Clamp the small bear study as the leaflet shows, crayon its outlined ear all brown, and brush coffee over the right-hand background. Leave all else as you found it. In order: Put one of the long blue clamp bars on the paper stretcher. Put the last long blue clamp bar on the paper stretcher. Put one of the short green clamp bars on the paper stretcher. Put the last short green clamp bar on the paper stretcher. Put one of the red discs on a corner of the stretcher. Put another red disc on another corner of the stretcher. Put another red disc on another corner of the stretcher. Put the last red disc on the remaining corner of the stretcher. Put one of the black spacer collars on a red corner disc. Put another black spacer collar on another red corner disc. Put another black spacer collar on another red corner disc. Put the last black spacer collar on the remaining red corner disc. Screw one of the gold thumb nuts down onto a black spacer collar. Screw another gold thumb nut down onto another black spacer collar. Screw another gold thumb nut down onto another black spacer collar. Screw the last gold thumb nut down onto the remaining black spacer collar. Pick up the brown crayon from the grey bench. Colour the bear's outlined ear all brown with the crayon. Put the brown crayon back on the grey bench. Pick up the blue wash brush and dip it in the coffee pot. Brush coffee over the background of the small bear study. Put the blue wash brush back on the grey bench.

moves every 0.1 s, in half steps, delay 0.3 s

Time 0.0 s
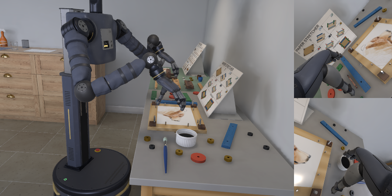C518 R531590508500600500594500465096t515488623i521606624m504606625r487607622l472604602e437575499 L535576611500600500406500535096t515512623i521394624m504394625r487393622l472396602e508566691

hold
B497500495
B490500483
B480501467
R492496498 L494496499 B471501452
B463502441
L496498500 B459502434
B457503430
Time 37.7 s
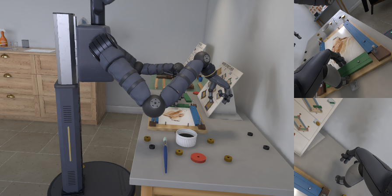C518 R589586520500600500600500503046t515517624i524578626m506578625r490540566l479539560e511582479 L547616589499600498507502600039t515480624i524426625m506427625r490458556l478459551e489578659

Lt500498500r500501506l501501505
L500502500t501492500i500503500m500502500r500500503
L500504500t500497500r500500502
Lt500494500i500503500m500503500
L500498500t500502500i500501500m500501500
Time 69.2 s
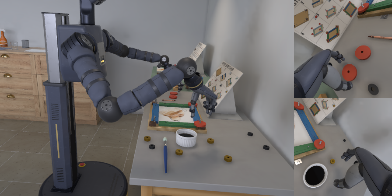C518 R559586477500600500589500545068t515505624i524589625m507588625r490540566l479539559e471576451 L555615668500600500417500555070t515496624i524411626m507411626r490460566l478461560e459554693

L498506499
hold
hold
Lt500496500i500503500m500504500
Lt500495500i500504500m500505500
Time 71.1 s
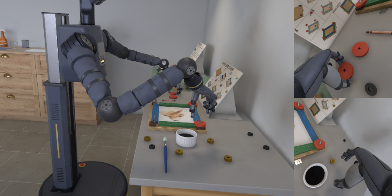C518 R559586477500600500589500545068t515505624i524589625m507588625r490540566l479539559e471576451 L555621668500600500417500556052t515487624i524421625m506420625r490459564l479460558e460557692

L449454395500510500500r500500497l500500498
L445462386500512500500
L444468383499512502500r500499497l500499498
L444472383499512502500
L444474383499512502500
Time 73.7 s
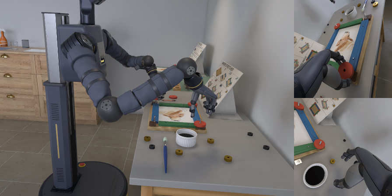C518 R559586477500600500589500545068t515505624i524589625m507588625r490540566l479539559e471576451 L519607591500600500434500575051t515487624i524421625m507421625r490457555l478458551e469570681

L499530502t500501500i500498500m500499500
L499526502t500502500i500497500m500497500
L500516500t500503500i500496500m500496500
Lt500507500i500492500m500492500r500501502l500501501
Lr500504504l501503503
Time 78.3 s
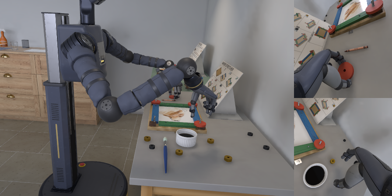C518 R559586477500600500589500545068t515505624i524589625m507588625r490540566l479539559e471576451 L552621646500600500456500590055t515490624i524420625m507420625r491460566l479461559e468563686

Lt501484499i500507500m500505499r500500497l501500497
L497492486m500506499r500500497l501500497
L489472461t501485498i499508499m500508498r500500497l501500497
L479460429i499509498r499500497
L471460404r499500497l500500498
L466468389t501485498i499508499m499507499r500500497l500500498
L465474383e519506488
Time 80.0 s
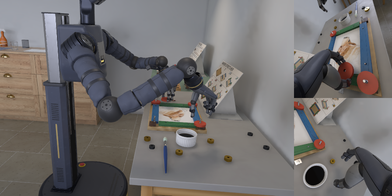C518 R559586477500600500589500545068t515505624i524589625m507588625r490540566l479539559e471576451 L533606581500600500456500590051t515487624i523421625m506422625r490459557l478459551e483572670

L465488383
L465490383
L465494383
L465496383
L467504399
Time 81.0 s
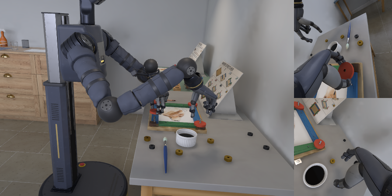C518 R559587477500600500589500545068t515505624i524589625m507588625r490540566l479539559e471576451 L515603521499600501456499590051t515488625i523422625m507422625r490457556l478459551e500582619

hold
L499502502
L501506503
L501512503
L500516500
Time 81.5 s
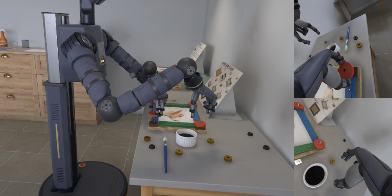C518 R559586477500600500589500545068t515505624i524589625m507588625r490540566l479539559e471576451 L514604519500600500456500590051t515488625i523422625m507422625r490457556l478459551e500582617

L500512500
hold
hold
Lt501484498
L500500500t501488499i500506500m500505499
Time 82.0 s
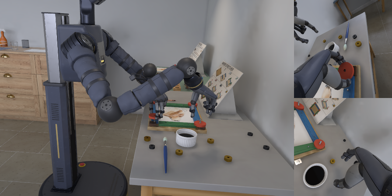C518 R559586477500600500589500545068t515505624i524589625m507588625r490540566l479539559e471576451 L515607519500600500456500590051t515488625i523422625m507422625r490457556l478459551e499583617

L500512500t500496500i500502500m500502500
L500524500t500501500i500499500m500499500
L499528502t500502500i500498500m500498500
L499526502t500503500i500497500m500497500
L500516500t500504500i500496500m500496500
Lt500507500i500492500m500491500r500502504l500500503
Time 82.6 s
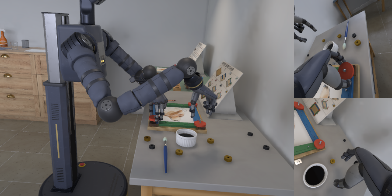C518 R559586477500600500589500545068t515505624i524589625m507588625r490540566l479539559e471576451 L515610519500600500456500590054t515489625i524420625m507420626r490457556l478459551e498584618

Lt500505500i500493500r500501503l500501503
Lr500502507l501502506
R494502499500498500500t500504500i500495500m500496500 L499498502t500499500i500499500m499500500r500500504l500501503
R465514496500484500500t500512500i500488500m500488500 L499488502r500500504l500500503
R432528490500468500500i500488500m500488500 L501474505m500501500r500500502l500500502
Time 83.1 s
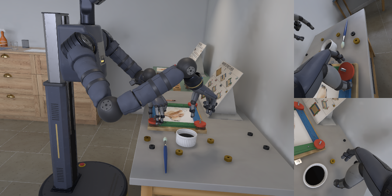C518 R559586477500600500589500545068t515505624i524589625m507588625r490540566l479539559e471576451 L515613519500600500456500590069t515496625i524412625m507411626r490458559l478459554e497586618

R406540486500458500500t500511500i500493500m500490500 L509454531501496498500r500500502e518480525
R393548485500452500500t500503500i500495500 L520442568501492498500r500500502
R389552487500448500500t500502500 L528446598500488500500l501500501
R391552488499448502500i500499500m500499500 L533458613499488502500r500501501
R394556486501450503500t500506499i500497500m500496499r500501499l500500499e415502482 L536468619501486503500
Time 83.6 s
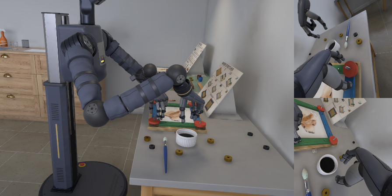C518 R544593475501600500576499565042t515518625i524576625m507575625r490540566l479539559e460579446 L516606524501600500454500589068t515495625i524411625m506412626r490459564l478460558e498584620

R400560485501452503500t500502500i500499500m500499500r500500501l500501500e423502489 L537474622502486501500
R421558488501462503500m500501500r500500501l500500501 L537478622502486501500
R446550493499476502500i500501500l500500501 L536478624502486501500
R472530497500488500500 L537480625500486500500
L538482623500486500500
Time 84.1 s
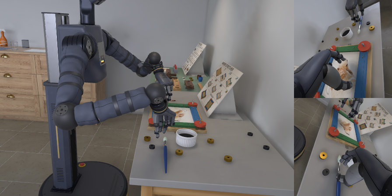C518 R516608471500600500540500592035t515521624i524572625m507572625r490540566l479539559e436580439 L525596555500600500443500582068t515495625i524411625m507412626r490460566l479460559e497578645

L537484622502486501500
L537484622502486501500
L537486622500486500500
L537486622500486500500
L538488623500486500500
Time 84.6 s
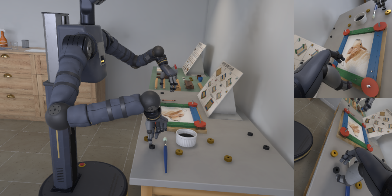C518 R511614470501600500532500595038t515520625i524573625m507574625r490540566l479539560e430580439 L535591588500600500433500574068t515495625i524411625m507412626r490460566l479460559e484569671

L536488619500486500500
L530490602502488501500
L522492576502492501500
L513496540500496500500
hold
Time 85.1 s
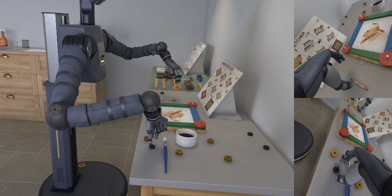C518 R511614470500600500532500595038t515520625i524573625m507574625r490540566l479539560e430580439 L544587621500600500424500565068t515495625i524411625m507412626r490460566l479460559e469557688

L500500500
hold
R500502500
R502518501
R501532503
R499538502 L500500500
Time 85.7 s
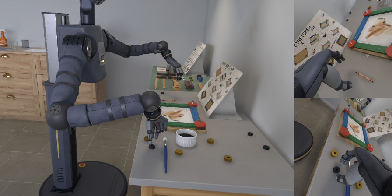C518 R511614470500600500532500595038t515520625i524573625m507574625r490540566l479539560e430580439 L547586629500600500422500563068t515495625i524411625m507412626r490460566l479460559e466554690

R500532500500498500500
R500520500
R500506500500500500500
hold
hold
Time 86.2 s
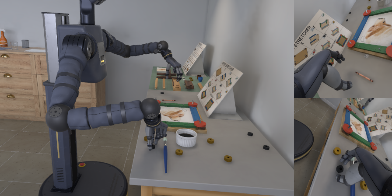C518 R511621470500600500532500595038t515520625i524573625m507574625r490540566l479539560e429582441 L547586629500600500422500563068t515495625i524411625m507412626r490460566l479460559e466554690

Rt500505500i500496500m500496500
Rt500506500i500495500m500495500
Ri500495500m500495500
Rt500506500i500495500m500495500
Rt500507499i500495500m500495500
Ri500495500m500495500
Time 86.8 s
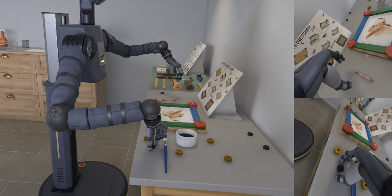C518 R511621470500600500532500595034t515521625i524570625m507570625r490540566l479539560e429582441 L547586629500600500422500563068t515495625i524411625m507412626r490460566l479460559e466554690

Rt500507499i500495500m500495500
Ri500495500m500495500
Rt500504500i500495500m500495500 L500500500
Rt500499500i500499500m500497500
Rt500504499i499498499m500499499r500500499l500500499
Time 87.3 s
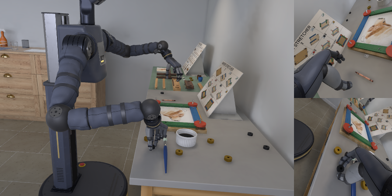C518 R511621470500600500532500595020t515528624i524563625m507563625r490540566l479539560e429582441 L547586629500600500422500563068t515495625i524411625m507412626r490460566l479460559e466554690

Rt501509498i499496498m499497498r500500497l500500497
R499500502t501513497i499494498m499496498l501500497
R501476522499494502500r500500497
R505448547500486500500i499494498m500495498r500500497l501501497
R507438579500476500500i499493498r500500497
R507442602500468500500r500500497l500500498
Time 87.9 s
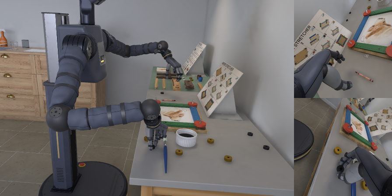C518 R511621470500600500532500595017t515529624i524561625m506560625r490540564l479539558e429582441 L547586629500600500422500563068t515495625i524411625m507412626r490460566l479460559e466554690

R510448613502466501500r500500497l500500498
R510456616502466501500e588522543
R509464617500464500500r500501498l500501498e593524555
R509474615500464500500
R506494592502472501500
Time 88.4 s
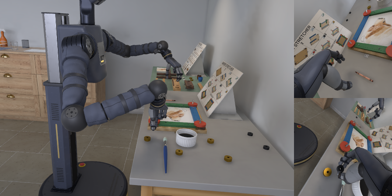C518 R512607492500600500509500600016t515530624i524561625m506560625r490540560l479540554e444583444 L547586629500600500422500563068t515495625i524411625m507412626r490460566l479460559e466554690

R504512563503482499500r499501499l500501499
R501514529503490499500
R499506509
R500500500r500501499
hold
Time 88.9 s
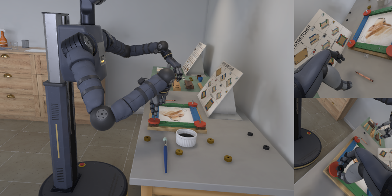C518 R514603519500600500482500598015t515530624i524561625m506560625r490541557l479541552e463588457 L547586629500600500422500563068t515495625i524411625m507412626r490460566l479460559e466554690

hold
R500502500
R500506500
R500514500498502499500
R500518500
R500512500500500500500
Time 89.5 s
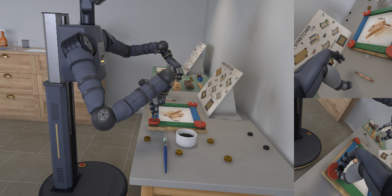C518 R514604520500600501480499598015t515530624i524561625m506560625r490542556l478542551e463588458 L547586629500600500422500563068t515495625i524411625m507412626r490460566l479460559e466554690

hold
hold
R498514499t501509498i499495499m500497499r500501499
R498526499t500503500i500498500m500499500r500501500
R500520500t500499500i500501500m500501500r500499500
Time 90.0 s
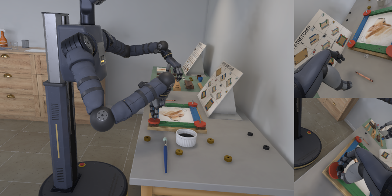C518 R515607520500600500481500598016t515530624i524561625m506560625r490542556l478542551e462589458 L547586629500600500422500563068t515495625i524411625m507412626r490460566l479460559e466554690

R500508500t500498500i500502500m500502500r500499500
Rt500497500i500504500m500503500
Rt500496500i500504500m500504500
Rt500492500i500510500m500511500r500499502l500499501
Rt500494500r500499506l500498505
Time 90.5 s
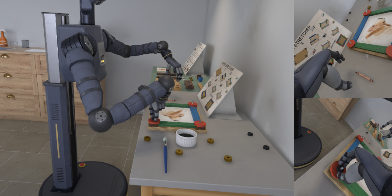C518 R514610520500600500481500598020t515527625i524563626m506562625r490542556l478542551e461590458 L547586629500600500422500563068t515495625i524411625m507412626r490460566l479460559e466554691

Ri499506500r500499505l500499504
hold
R500498500t501502500i499498500m500499500r500500502l500500502
R500486500r500500502
R502472497500502500500r500500502
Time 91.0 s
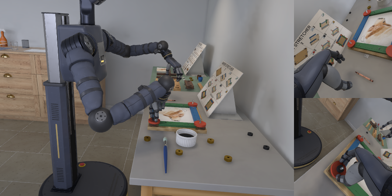C518 R514610520500600500481500598038t514520625i524573626m506573625r490540561l478540555e461590458 L547586629500600500422500563068t515495625i524411625m507412626r490460566l479460559e466554690

R511458478500516500500r500500502l501500502
R521448461500534500500r500500502
R529448447500546500500r500500502
R532454442500550500500l500499501
R531462440500550500500e483488478
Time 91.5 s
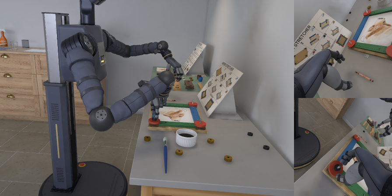C518 R516604517500600500489500599034t515522625i523571626m506572625r490540564l478540558e462588457 L547586629500600500422500563068t515495625i524411625m507412626r490460566l479460559e466554690

R531466440500550500500
R533468441500552500500
R533470441500552500500
R531472440500550500500
R531476440498550499500
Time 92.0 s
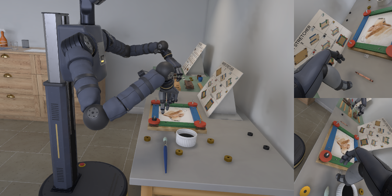C518 R525592501500600500535500594034t515522625i523571626m506572625r490540566l478539559e458584450 L547586629500600500422500563068t515495625i524411625m507412626r490460566l479460559e466554690

R532480442498552499500
R531486444500550500500
R525498454500540500500
R518508466498528499500
R509508482498516499500
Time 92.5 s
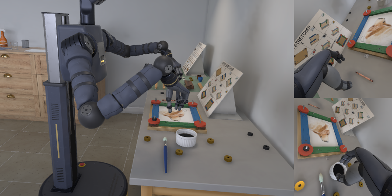C518 R533586487500600500571500570034t515522625i523571626m506572625r490540566l478539559e455580445 L547586629500600500422500563068t515495625i524411625m507412626r490460566l479460559e466554690

R503502495
hold
hold
B500500501
B501500508
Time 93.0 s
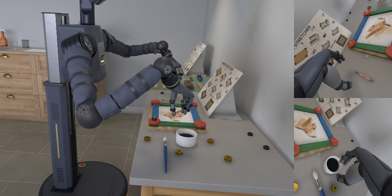C518 R537586479500600500586500551034t515522625i523571626m506572625r490540566l478539559e454580444 L547586629500600500422500563068t515495625i524411625m507412626r490460566l479460559e466554690

B504500521
B506500536
R502500504 L501502503 B508500549
R502500504 L500502504500498500500 B510501560
L498500503 B512501568
B512501572
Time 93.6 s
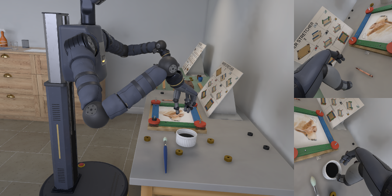C518 R543587486500600500583500556034t515522625i523571626m506572625r490540566l478539559e462580446 L544586636500600500419500558068t515495625i524411625m507412626r490460566l479460559e460554693

R501500503500498500500 B512501573
B512501572
B512501567
R499500497 B510501558
B508500547
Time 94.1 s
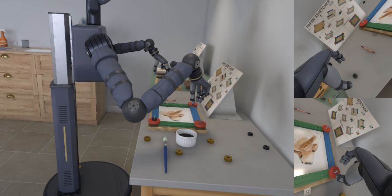C518 R564587521500600500565500576034t515522625i523571626m506572625r490540566l478539559e495580462 L527586666500600500407500535068t515495625i524411625m507412626r490460566l479460559e431554701

B506500534
L499498497 B504500521
R499500497500502500500
R500500496 L504500498
L502498497
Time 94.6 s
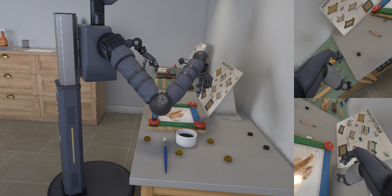C518 R574587552500600500549500587034t515522625i523571626m506572625r490540566l478539559e519580481 L509586687500600500401500516068t515495625i524411625m507412626r490460566l479460559e408553701

hold
hold
hold
L526520480500506500500t500495500i500507500m500507500
L552540459500510500500t500490500i500512500m500512500
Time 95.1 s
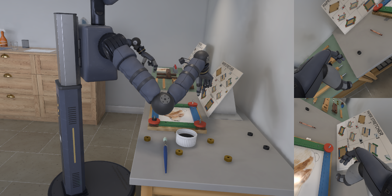C518 R575587554500600500548500588034t515522625i523571626m506572625r490540566l478539559e520580482 L508586688500600500401500515068t515495625i524411625m507412626r490460566l479460559e407554701

L570558444500514500500t500490500i500512500m500512500
L577566441500514500500t500491500i500505500m500506500
L575572440500514500500t500502500i500501500
L570574444501514498500t500498499i500503499m500503499
L553568457501512498500i500503500m500503500
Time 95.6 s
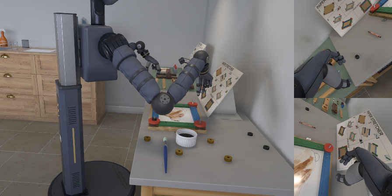C518 R575587554500600500548500588034t515522625i523571626m506572625r490540566l478539559e520580482 L518594681500600500402500521050t515487625i524422625m506422626r490460566l479460559e417562699

L535556472500508500500t500495500i500503500
L517534487t500497500i500501500m500501500
Lt501492499i500504500m500504499r500500498l500500499
Lt500499500i500501500m500501500r501500500l500501500
Li500499500m500499500r500500501
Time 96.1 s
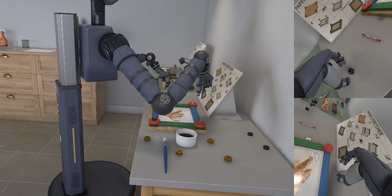C518 R575587554500600500548500588034t515522625i523571626m506572625r490540566l478539559e520580482 L534612668499600500405499532041t515482624i524426625m506427625r490460566l479460559e434573691

Li500498500
Lt500501500
L500508500
L498524499
L498536499
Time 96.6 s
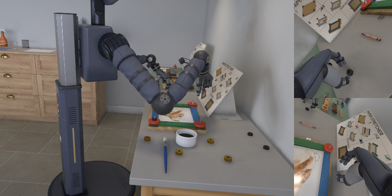C518 R575587554500600500548500588034t515522625i523571626m506572625r490540566l478539559e520580482 L535614668500600500405500532038t515480624i524427625m506427625r490460566l478461559e435574690

L499538502
L500526500501500498500
L500512500
hold
hold
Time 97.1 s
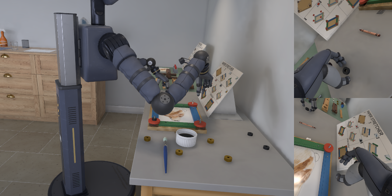C518 R575587554500600500548500588034t515522625i523571626m506572625r490540566l478539559e520580482 L534621668499600500405500532038t515480624i524427625m506427625r490460566l478461559e434576689

hold
Lt500495500i500504500m500505500
hold
Li500504500m500505500
Lt500495500i500504500m500505500
Li500504500m500505500
Lt500495500i500504500m500505500
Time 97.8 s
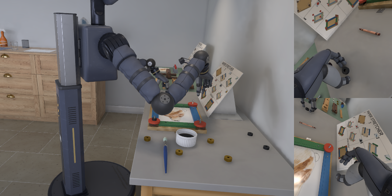C518 R575587554500600500548500588034t515522625i523571626m506572625r490540566l478539559e520580482 L534621668500600500405500532033t515478624i524430625m506430625r490460566l478461559e434577689

Lt500495500i500504500m500505500
Lt500494500i500504500m500505500
Lt500494500i500505500m500505500
Lt500493499i500505500m500505500
Lt500495499i500505500m500505500
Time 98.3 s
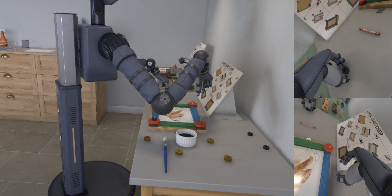C518 R575587554500600500548500588034t515522625i523571626m506572625r490540566l478539559e520580482 L534621668500600500405500532024t515475625i524435625m506438625r490460566l478461559e434577689

Li500501500m500501500
Lt500490498i499502499m500502498r500500499
Lt501486496i499504498m499504497r500500497l501499498
L497492486498502499500t501485496i499505498m499505497
L493468461498508499500i499506498r500500497l501499497
L487450432500514500500m500506498r500500497
